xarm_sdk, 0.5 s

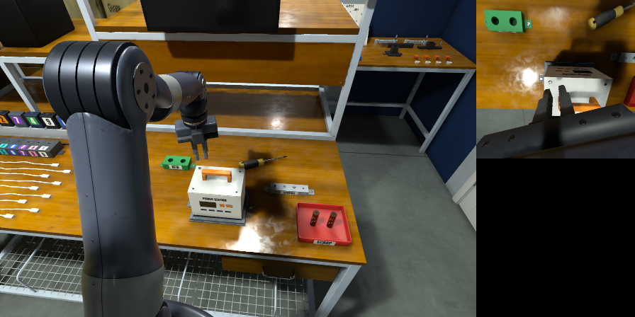R 543 8 192, -1 -1 -100, 33 -94 0, 15. Base. Camera -9 -187 710, 72 11 -68, 13 -99 -3
arm.set_servo_cartesian([542.7, 8.4, 192.2, 179.7, 1.0, 19.3])
arm.set_gripper_position(113)
base.move(0.0, 0.0, 0.0)

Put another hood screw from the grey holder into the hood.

arm.set_servo_cartesian([555.7, -69.6, 189.2, 180.4, 0.4, 80.0])
base.move(-0.1, 0.0, 0.0)
